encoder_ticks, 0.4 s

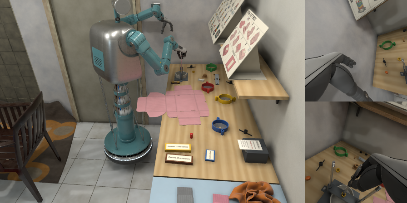R joints 32 13 -27 110 -6 -101 76, 534 -177 189, 24 24 -94, 70 -71 -1, 0, tips 16 34 125, 16 52 126, 6 44 63. L joints 91 15 -67 90 51 -98 64, 552 37 371, 0 0 -100, -100 0 0, 96, tips 15 12 123, 21 -106 124, 4 -106 125. Torso joints 371. Base. Camera -853 -1611 988, 50 69 -53, 79 -61 -5
2416,2198,1739,3304,1984,901,2907,0,16,34,125,16,52,126,6,44,63,3086,2218,1282,3071,2625,933,2779,96,15,12,123,21,-106,124,4,-106,125,371,0,0,2048

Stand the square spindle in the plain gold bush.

2412,2195,1735,3301,1975,903,2914,0,18,46,122,17,48,123,6,45,63,3086,2218,1282,3072,2625,933,2779,96,15,12,123,21,-106,124,4,-106,125,371,0,0,2048
